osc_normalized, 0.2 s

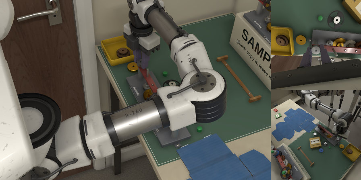R 615 314 82, 1 0 -100, 30 -96 1, 24. Base. Camera 246 -487 908, 27 62 -74, 92 -39 1

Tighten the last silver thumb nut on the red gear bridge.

[0.001, -0.002, -0.001, 0.002, -0.008, -0.668, 0.73, 0.000, 0.000, 0.000]
